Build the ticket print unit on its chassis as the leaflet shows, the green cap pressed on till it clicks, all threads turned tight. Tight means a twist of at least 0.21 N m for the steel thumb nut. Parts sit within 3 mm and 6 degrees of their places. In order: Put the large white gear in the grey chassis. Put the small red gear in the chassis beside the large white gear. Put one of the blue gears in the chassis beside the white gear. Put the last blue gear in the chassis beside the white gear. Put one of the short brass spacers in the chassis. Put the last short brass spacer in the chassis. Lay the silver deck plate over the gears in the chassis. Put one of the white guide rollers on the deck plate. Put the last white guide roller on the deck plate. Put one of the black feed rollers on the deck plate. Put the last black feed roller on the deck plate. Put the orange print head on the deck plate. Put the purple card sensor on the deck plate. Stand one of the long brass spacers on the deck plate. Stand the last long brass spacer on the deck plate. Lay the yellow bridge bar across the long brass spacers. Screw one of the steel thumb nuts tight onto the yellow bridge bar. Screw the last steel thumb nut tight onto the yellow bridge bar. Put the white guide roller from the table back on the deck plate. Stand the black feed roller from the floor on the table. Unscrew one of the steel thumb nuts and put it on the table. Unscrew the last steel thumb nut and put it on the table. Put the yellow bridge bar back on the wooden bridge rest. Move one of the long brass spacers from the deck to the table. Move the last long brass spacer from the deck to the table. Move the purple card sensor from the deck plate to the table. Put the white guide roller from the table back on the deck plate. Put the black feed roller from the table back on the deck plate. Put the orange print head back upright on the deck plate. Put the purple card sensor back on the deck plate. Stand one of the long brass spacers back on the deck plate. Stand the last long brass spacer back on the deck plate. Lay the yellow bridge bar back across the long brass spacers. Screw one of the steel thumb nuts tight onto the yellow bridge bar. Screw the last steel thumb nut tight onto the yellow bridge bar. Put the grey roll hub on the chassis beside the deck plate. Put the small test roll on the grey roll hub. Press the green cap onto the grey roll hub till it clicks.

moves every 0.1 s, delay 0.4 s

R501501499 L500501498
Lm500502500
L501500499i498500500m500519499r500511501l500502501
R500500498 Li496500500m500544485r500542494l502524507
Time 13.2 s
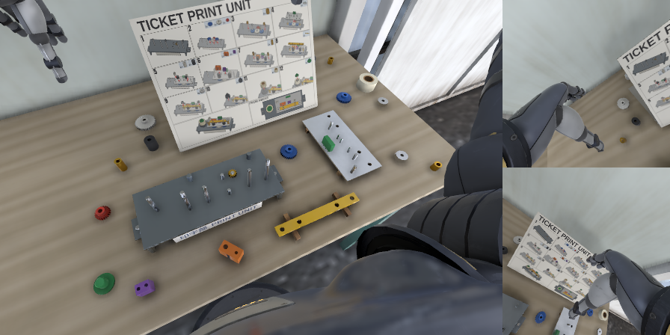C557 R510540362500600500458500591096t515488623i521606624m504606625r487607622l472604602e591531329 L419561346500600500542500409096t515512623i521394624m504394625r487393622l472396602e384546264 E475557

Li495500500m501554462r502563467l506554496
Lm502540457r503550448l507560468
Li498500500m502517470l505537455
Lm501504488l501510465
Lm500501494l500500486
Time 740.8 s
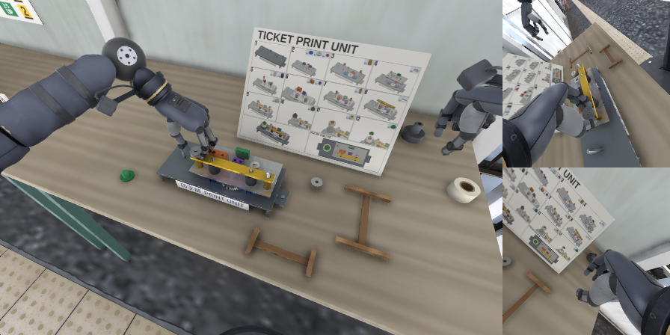C550 R589580335500600500517500599019t515523625i515571626m506543574r490541566l479539560e635547248 L466602349500600499403500524020t518470624i524434625m505435624r490457556l478458551e391566298 E500550

L500500499501518500500t495472488
L500500499501512500500
L500500498500505500500
hold
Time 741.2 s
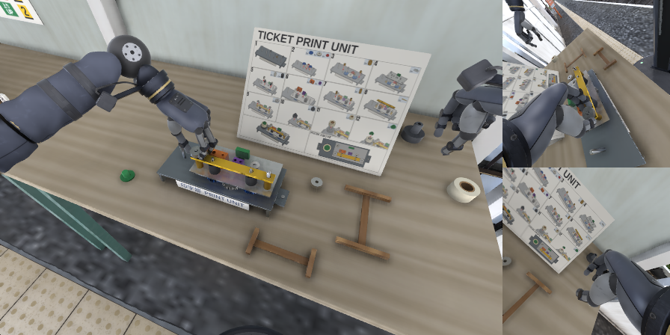C550 R590580335500600500517500599019t515523625i515571626m506543574r490541566l479539560e635547248 L467602349500600499407500537020t517470624i524434625m505435624r490457556l478458551e393566300 E500550

hold
L499500499500508500500
L500500499500515500500
L500500499500519500500e525495514
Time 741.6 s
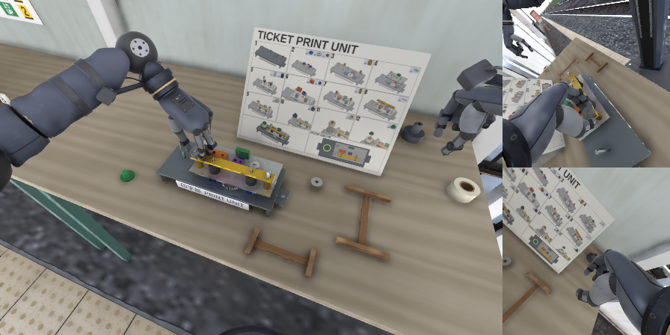C550 R590580335500600500517500599019t515523625i515571626m506543574r490541566l479539560e635547248 L467602349500600500413500549021t517470624i524434625m505435624r490457556l478458551e397566302 E500550

L500500498500518500500t494472488m501511495
L499501498500512500500
hold
L497500496t505476491i498518494m500508496
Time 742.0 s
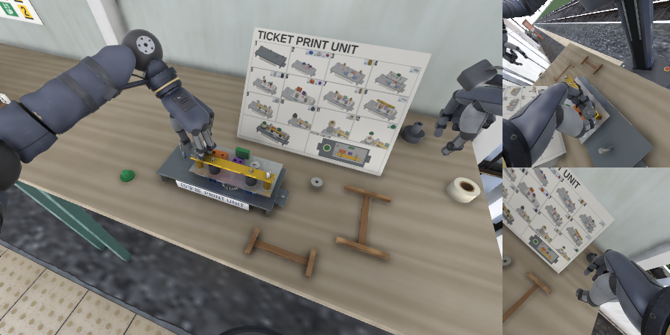C550 R589580335500600500517500599019t515523625i515571626m506543574r490541566l479539560e635547248 L467602349500600499420500560021t517470624i524433625m505435624r490457556l478458551e400566304 E500550

Lt514478492i498517495m499510496
Lt514484495i497515496m499508497
Lt512492499i498509498m500502500r500501502l501500501
L494501496t508508503i499500499m501492502r500501503l501501503
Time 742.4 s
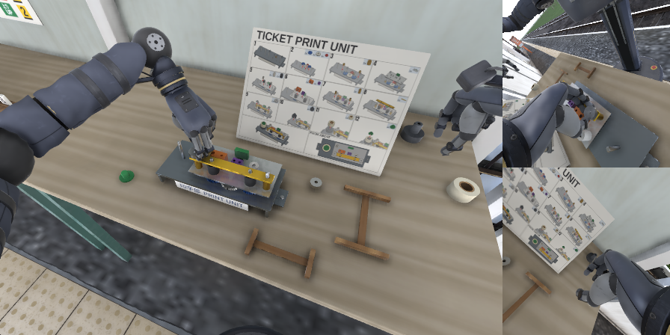C550 R589580334500600500517500599019t515523625i515571626m506543574r490541566l479539560e635547247 L467602349500600499430501571006t502459619i524435625m506440622r490457556l478458551e403565306 E500550

Lt506519505i500493500m501486503r500502508l501502507
Lt508520504i499492500m501486502l500502505
L495502497t512517503i500493500m500492501r500501505
L498501498500496500500t511509501i500497500m500498500r500501503l500500502
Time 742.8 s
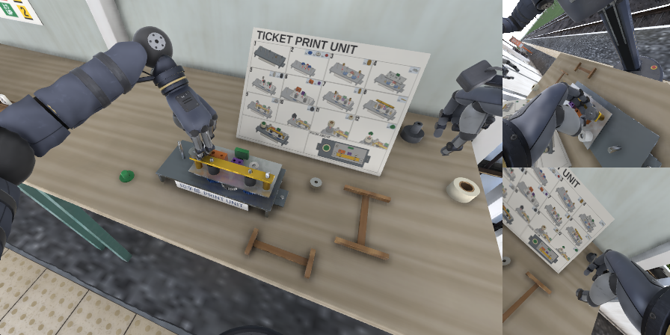C550 R589580334500600500517500598019t515523625i515571626m506543574r490541566l479539560e635547247 L468602349500600500430501571004t502457619i524435625m505442622r490457556l478458551e403565306 E500550

L499501499500482500500t506502501r500500502l501500502
L499501499500467500500t501498500i500501500r500500501e482502489
L498501498501459500500t499497500l501500501
L497500497501458500500
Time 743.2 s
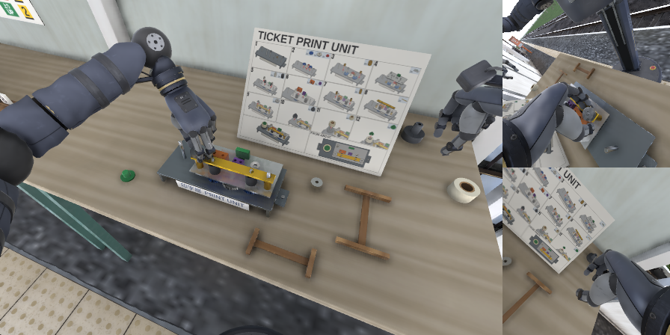C550 R589580335500600500517500599019t515523625i515571626m506543574r490541566l479539560e636547248 L467602349500600499430500571038t512480624i524427625m506427625r490459564l478461557e404565306 E500550

L498501498500458499500l500500501
L500501498500460499500e482496486
L500500499500475499500
L499500498500491499500
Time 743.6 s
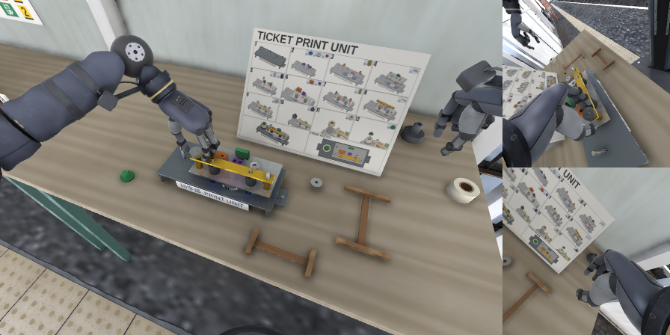C550 R589580335500600500517500599019t515523625i515571626m506543574r490541566l479539560e635547248 L467602349499600500405499530037t515479624i524428625m506427625r490460566l479461559e394566300 E500550

hold
L499501499
hold
L498501498
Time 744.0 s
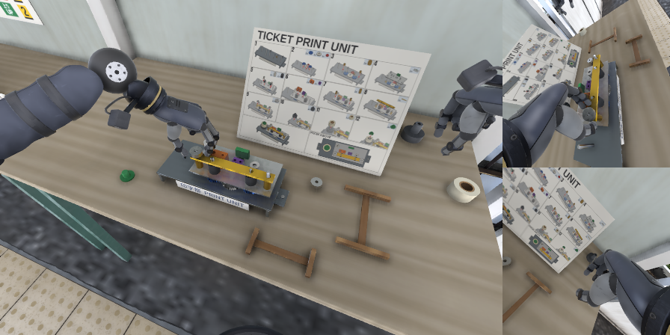C550 R590580335500600500517500598019t515523625i515571626m506543574r490541566l479539560e635547248 L467602349500600500401500485036t515479624i524428625m506427625r490460566l478461560e384565292 E500550

L497501498
hold
hold
hold
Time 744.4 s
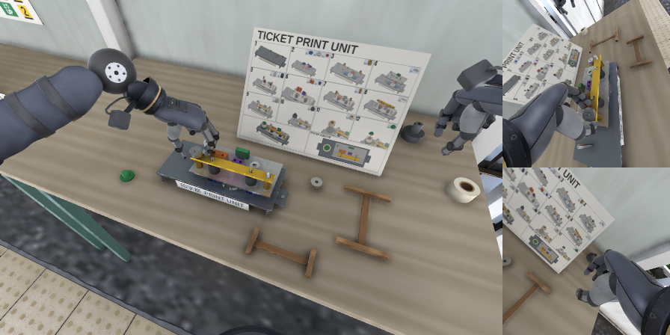C550 R590580335500600500517500599019t515523625i515571626m506543574r490541566l479539560e635547248 L467602349500600500401500485036t515479624i524428625m506427625r490460566l478461560e384565292 E500550

Lt500493500i500507500m500508500
Lt500497500i500501500m500501500
Lt501487497i499506499m500506498r500500498l501500498
Lt500497500i500504500m500505500r501500500l501500500
Lt499503501i500503501m500503501
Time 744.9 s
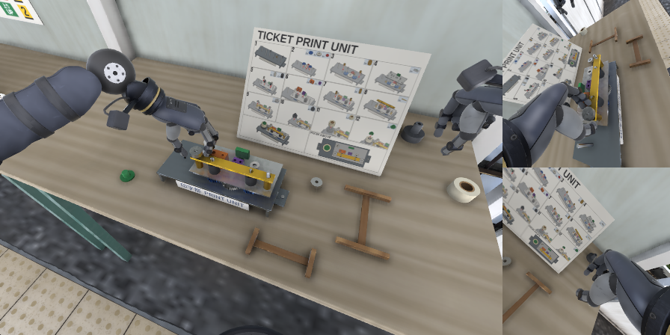C550 R589580335500600500517500599019t515523625i515571626m506543574r490541566l479539560e635547248 L466602349500600500401500485036t515479624i524428625m506427625r490460566l478461560e384565292 E500550

Lt500495499i500501499m500501499
Lt502481495i499506498m500506497r499500497l500500498
Lt503471489i498512495m499512494
Lt503472489i498513496m499513495l501500497
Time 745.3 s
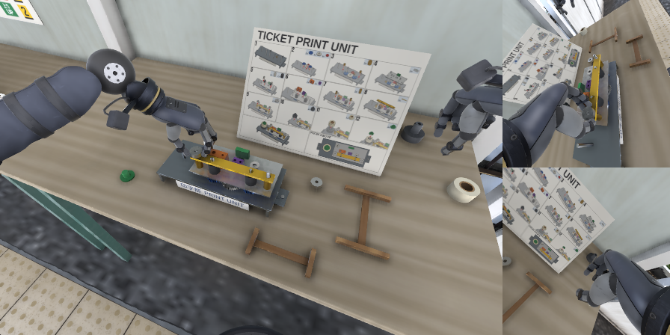C550 R589580335500600500517500599019t515523625i515571626m506543574r490541566l479539560e635547248 L467602349501600500401500485025t515473624i524433625m506433625r490460565l479461559e384565292 E500550

Lt503472489i498516495m499515494r500500497l501500497
hold
Lr500500497l500500498
Li498514496m500514495r500499497l500500498
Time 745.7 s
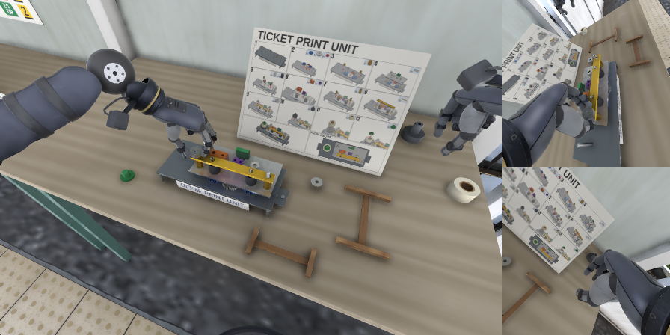C550 R590580335500600500517500599019t515523625i515571626m506543574r490541566l479539560e635547248 L466602349500600499401500485021t515470623i524434625m506434624r490460563l479461557e384565292 E500550

L498500499500505500500
L498500499500514500500r500499497l500499498
L498501499501521500500
L498501499501524500500
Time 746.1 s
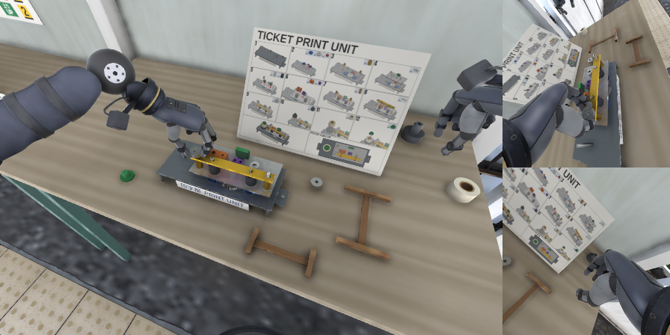C550 R589580335500600500517500599019t515523625i515571626m506543574r490541566l479539560e635547248 L466602349500600499401500485021t515470624i524435625m505435624r490460560l479461554e384565292 E500550

L498501498500519500500t499472489i497516495r500499499l500499499
hold
Lt495473489m501511495r500499499l500499499
L498500497500501500500
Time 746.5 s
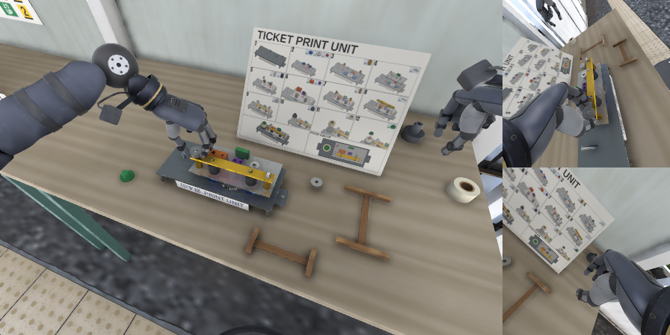C550 R589580335500600500517500599019t515523625i515571626m506543574r490541566l479539560e635547247 L466602349500600500400500507020t519470624i524434625m505435624r490459557l479460552e386566294 E500550

Lt494474489r499499499
hold
L498501497500504500500t492474489
L498501497500512500500
L498501497500519501500
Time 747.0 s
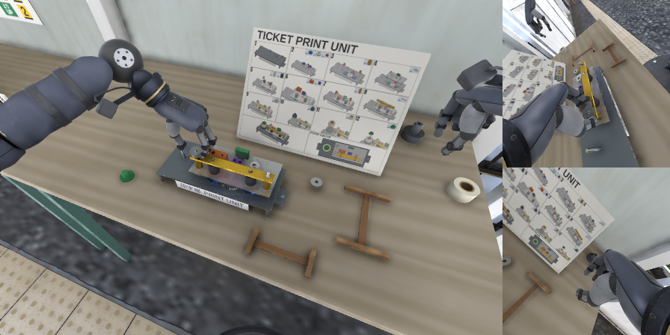C550 R589580335500600500517500599019t515523625i515571626m506543574r490541566l479539560e635547247 L466602349501600500402501520020t521469624i523433625m505436624r490458556l478459551e389566297 E500550

L498501498500521501500t491474489e525496518
L498501497500517500500
hold
Lt491474489i499514495m501514494
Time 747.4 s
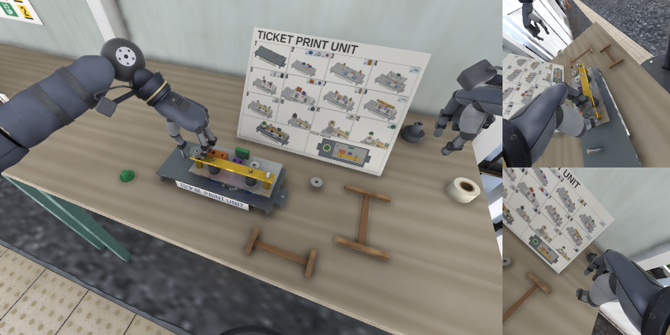C550 R589580335500600500517500599019t515523625i515571626m506543574r490541566l479539560e635547248 L466602349501600500404501527020t520469624i523433625m505436624r490457556l478458551e391566298 E500550

hold
hold
Lt495486495i499506498m500508497
L499501500t500499500i499500500m499500500
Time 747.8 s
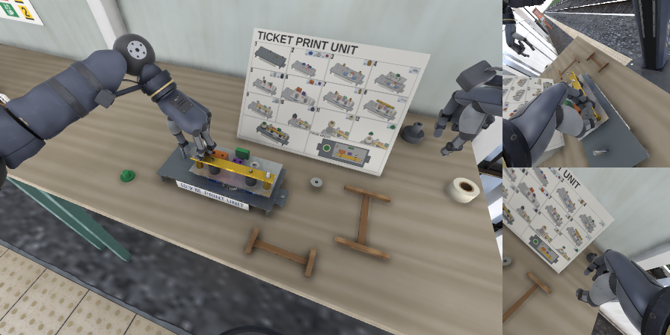C550 R589580335500600500517500599019t515523625i515571626m506543574r490541566l479539560e635547248 L466602349500600500412501547020t519469623i523436625m505434625r490457556l478458551e395566302 E500550

L500501500t500501500i499498500m499499500
Lt499503500i499497500m500498500
Lt498503500i500497500m500496500
L499501499500498500500t497506500i500495500m500495500r500501502l500501501
L499500498500485500500t496507500i500495500m500497500r501503503l501503503
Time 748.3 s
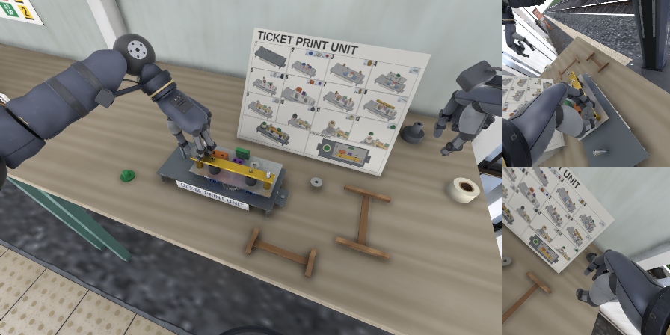C550 R589580335500600500517500599019t515523625i515571626m506543574r490541566l479539560e635547248 L466602349500600500412501547021t519470624i524435625m506433625r490457556l478458551e396566301 E500550

L499500498500471500500t497504500i500497500m501499500r500502506l501502505
L498501498500464500500r500501504e482497487
L498501498500463500500
L498500498501463500500r500500502l500500502
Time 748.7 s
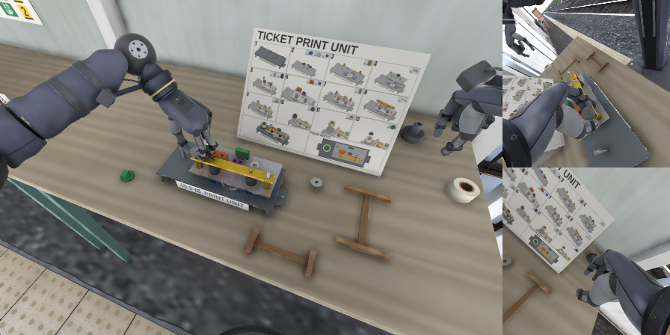C550 R589580335500600500517500599019t515523625i515571626m506543574r490541566l479539560e635547248 L466602349500600500412500547028t519474624i524431625m506430625r490457556l478458551e396566301 E500550

L499500498501466499500r500500502
L499501498500479499500r500500502
L499501498500492499500r500500502l501500502
Lr500500502
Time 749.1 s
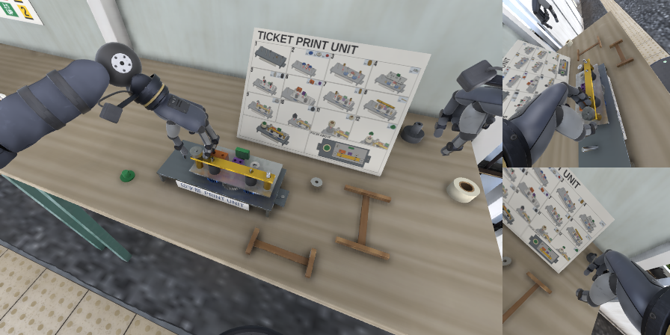C550 R590580335500600500517500599019t515523625i515571626m506543574r490541566l479539560e636547248 L467602349500600499400500501036t516479624i524428625m506428625r490460561l478461556e386565294 E500550

L499501499500500500500r500500502
Ll500500501
Lt499497500i500503500m500504500
Lt499490500i500510500m500510500
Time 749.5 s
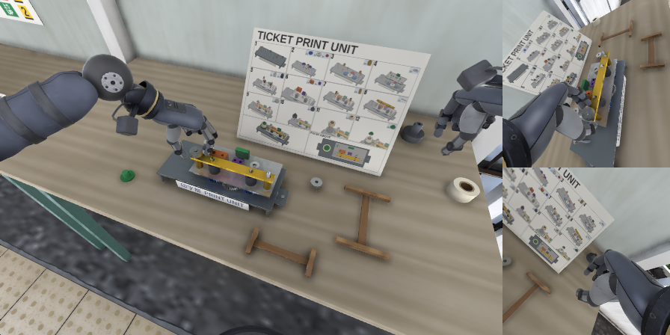C550 R590580335500600500517500599019t515523625i515571626m506543574r490541566l479539560e635547248 L466602349500600500405500468036t516479624i524428625m506428625r490460564l478461558e381564289 E500550

Lt500493499i500503499m500503499
Lt500500501i500501500m500499500
Lt501495499i499503500m500504499
Lt502483495i499510498m499511497r500500498l501499498
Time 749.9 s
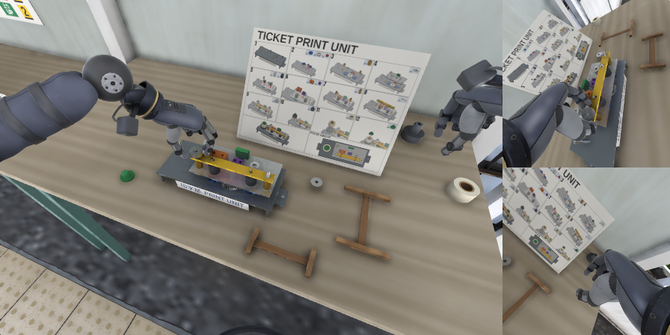C550 R589580335500600500517500599019t515523625i515571626m506543574r490541566l479539560e635547248 L466602348500600500405500468035t515478624i524428625m506428625r490460566l479461559e381564289 E500550

Lt503472489i498515495m499516494r500500497
Lt503471489i498515495m499516494r500500497l501500497
Li498515496r500500497l500500498
Lm500516494r500500497l500500498
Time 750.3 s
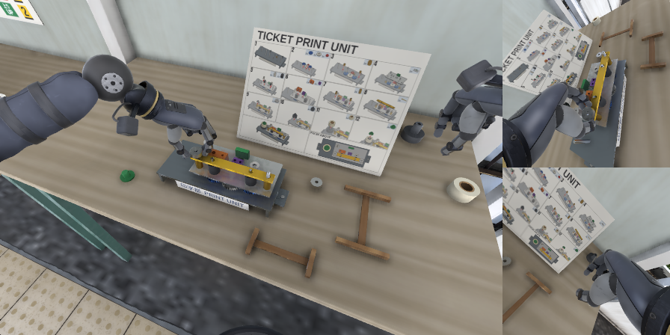C550 R589580335500600500517500599019t515523625i515571626m506543574r490541566l479539560e635547248 L466602348500600500405500468027t515474624i524432625m507431625r490460566l478461560e381564289 E500550

Li498515495r500500497l500500498
Lr500500497l501499498
Lt501478492i498511496m499512495l501499498
L498500499500502500500t501479493i498510497r500499497l500499498
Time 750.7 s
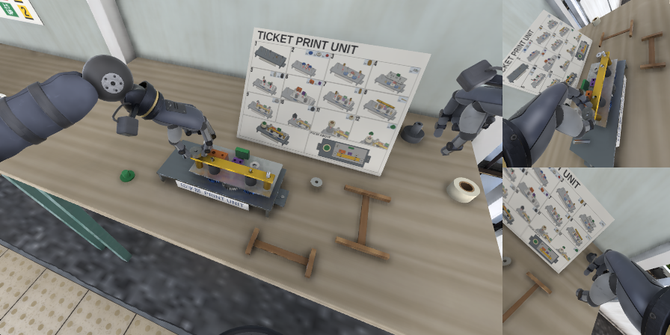C550 R589580335500600500517500599019t515523625i515571626m506543574r490541566l479539560e635547248 L467602348500600500405500468021t516471624i524435625m506434625r490460562l479460556e381564289 E500550

L497501499500510500500t501481494i498509497m499511496l500500498
L497501499500518500500l500500498
L497501499500522500500t500478492i497511496m500512495r500499499l500499499
L498501499500522500500t499475490i497514495m500515494l500499499
L498500499500515500500t498473489i497516495m500516493r499498499
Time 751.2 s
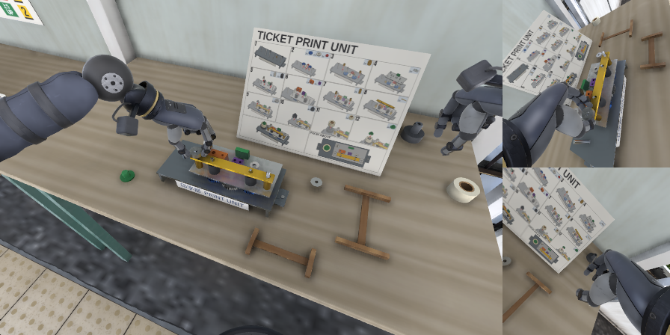C550 R589580335500600500517500599019t515523625i515571626m506543574r490541566l479539560e635547248 L466602348500600500405500469022t516471624i525435625m506434625r490460558l479459553e381564290 E500550

hold
Lt496473489m500515494
hold
L498501498500501500500
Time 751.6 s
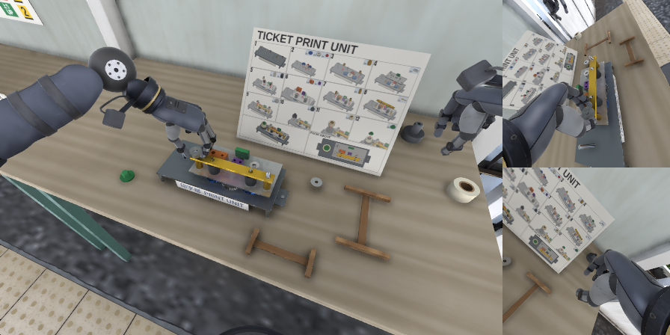C550 R589580335500600500517500599019t515523625i515571626m506543574r490541566l479539560e635547248 L466602349500600500400500493021t519470624i524434625m506434625r490459557l478459551e385566293 E500550

L498501498500508500500
L498501498500516500500t497475490m500514494
L498501498500520500500e521496518
L498501498500519500500
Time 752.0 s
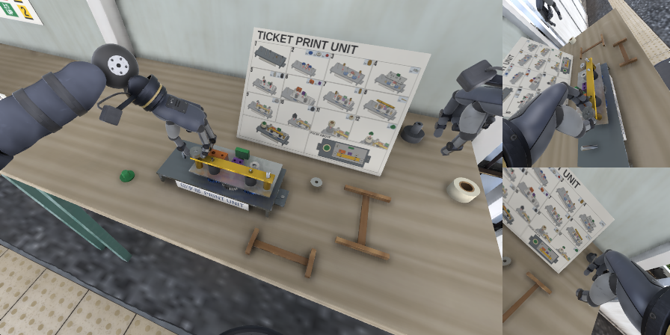C550 R589580335500600500517500599019t515523625i515571626m506543574r490541566l479539560e635547248 L466602349500600500400500503021t517470623i523434625m505435625r490457556l478458551e386566294 E500550

L498500497500513500500t495476491
hold
Lt492476490m501511495
hold
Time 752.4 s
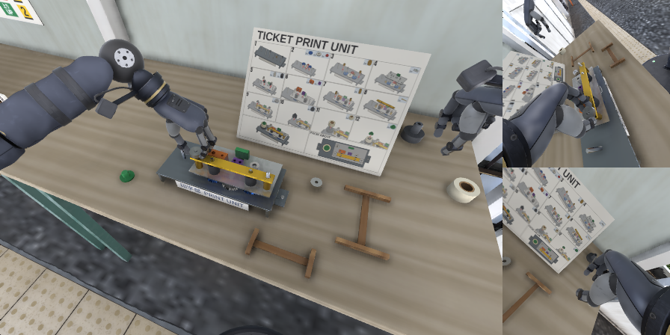C550 R589580335500600500517500599019t515523625i515571626m506543574r490541566l479539560e635547247 L466602349501600500403501524020t518470623i523433626m505436625r490457556l478458551e389566296 E500550

Lt496482494i499513496m501509496
L499501496t498494498i500504499m501503499
Lt500501500i500499500m500499500
Lt500502500i500498500m500498500
Lt499503500i500497500m500497500
Lt500503500i500496500m500497500
L499501499500497500500t498505500m501495500r500502504l500502504
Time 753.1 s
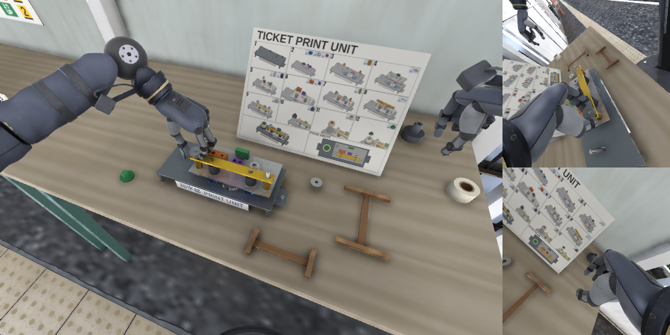C550 R589580334500600500517500599019t515523625i515571626m506543574r490541566l479539560e635547247 L466602349501600500405501531021t519470624i523433626m504436625r490457556l478458551e391565298 E500550

L499501499500485500500t497505501r500501504l500501503
L499500499500471500500m501497500r500502507l501502506
L498500498500464500500t498501500i501500500m501499500l501501504
L498500497500463500500r500500503l500500503
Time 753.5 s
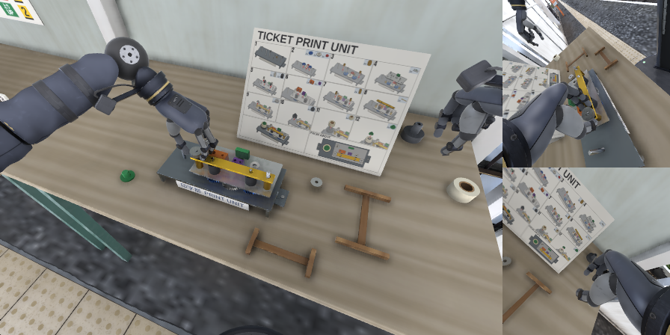C550 R589580335500600500517500599019t515523625i515571626m506543574r490541566l479539560e635547248 L466602349500600500405500532029t519474624i523429626m504432625r490457556l478458551e392565299 E500550

L499501498500463500500t499500500r500500502l500500502
L500500499500466499500r500500502e494491496
L500500499500479499500
L499500498501492499500r500500501l501500501
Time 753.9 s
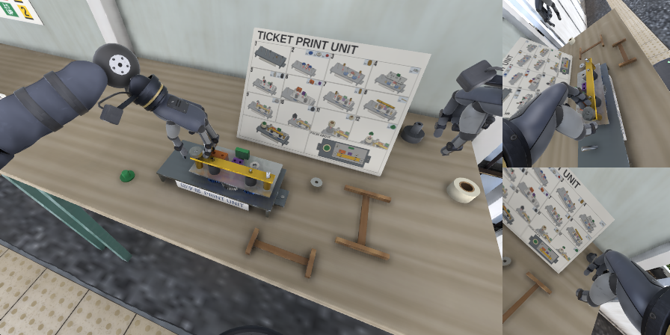C550 R589580335500600500517500599019t515523625i515571626m506543574r490541566l479539560e635547248 L466602349500600500400500504036t516479625i523428626m505428625r490459562l478461556e385565293 E500550

hold
L498501499500500500500
hold
L499501499t500496500i500505500m500504500
